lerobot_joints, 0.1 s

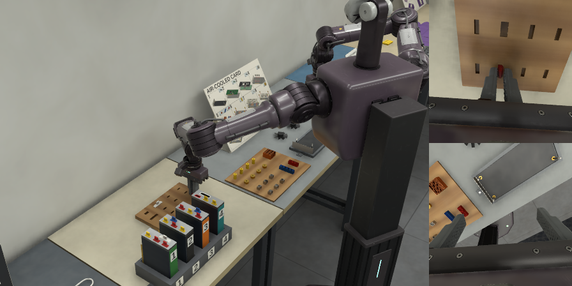R joints 112 36 -115 104 -74 14 156, 476 -158 238, 0 0 -100, 0 -100 0, 110. L joints 23 75 -47 92 -67 -14 36, 376 449 31, -1 0 -100, 88 47 -1, 10. Torso joints 846. Base. Camera -1051 1032 1221, 77 -36 -53, -42 -91 0
{"right_j1.pos": 111.6, "right_j2.pos": 36.1, "right_j3.pos": -115.1, "right_j4.pos": 104.0, "right_j5.pos": -74.2, "right_j6.pos": 13.8, "right_j7.pos": 156.0, "right_grip.pos": 100, "left_j1.pos": 22.6, "left_j2.pos": 75.3, "left_j3.pos": -47.0, "left_j4.pos": 92.3, "left_j5.pos": -67.0, "left_j6.pos": -14.4, "left_j7.pos": 36.0, "left_grip.pos": 9, "t1.pos": 846.1, "forward.pos": 0.0, "left.pos": 0.0, "turn_left.pos": 0.0}

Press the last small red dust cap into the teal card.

{"right_j1.pos": 111.6, "right_j2.pos": 36.1, "right_j3.pos": -115.1, "right_j4.pos": 104.0, "right_j5.pos": -74.2, "right_j6.pos": 13.8, "right_j7.pos": 156.0, "right_grip.pos": 100, "left_j1.pos": 22.6, "left_j2.pos": 75.3, "left_j3.pos": -47.0, "left_j4.pos": 92.4, "left_j5.pos": -66.9, "left_j6.pos": -14.4, "left_j7.pos": 35.9, "left_grip.pos": 0, "t1.pos": 846.1, "forward.pos": 0.0, "left.pos": 0.0, "turn_left.pos": 0.0}
